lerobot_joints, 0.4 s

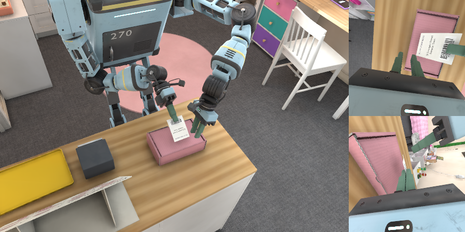R joints 30 -7 -50 108 -43 -74 -45, 484 33 139, 89 1 -45, 45 0 89, 0. L joints 117 25 -117 85 102 -44 -38, 581 77 144, 19 -34 -92, -98 1 -20, 22. Torso joints 454. Base. Camera 1114 -348 1034, -55 33 -77, 44 90 7
{"right_j1.pos": 30.3, "right_j2.pos": -6.9, "right_j3.pos": -49.7, "right_j4.pos": 107.6, "right_j5.pos": -42.7, "right_j6.pos": -74.3, "right_j7.pos": -44.9, "right_grip.pos": 0, "left_j1.pos": 117.3, "left_j2.pos": 24.9, "left_j3.pos": -116.9, "left_j4.pos": 84.5, "left_j5.pos": 101.6, "left_j6.pos": -43.8, "left_j7.pos": -37.8, "left_grip.pos": 20, "t1.pos": 453.8, "forward.pos": 0.0, "left.pos": 0.0, "turn_left.pos": 0.0}

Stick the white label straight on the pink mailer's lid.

{"right_j1.pos": 28.7, "right_j2.pos": -5.1, "right_j3.pos": -49.5, "right_j4.pos": 101.9, "right_j5.pos": -44.8, "right_j6.pos": -68.5, "right_j7.pos": -39.0, "right_grip.pos": 0, "left_j1.pos": 115.3, "left_j2.pos": 22.0, "left_j3.pos": -116.8, "left_j4.pos": 82.6, "left_j5.pos": 100.7, "left_j6.pos": -43.1, "left_j7.pos": -36.2, "left_grip.pos": 20, "t1.pos": 453.7, "forward.pos": -0.1, "left.pos": -0.1, "turn_left.pos": 0.0}
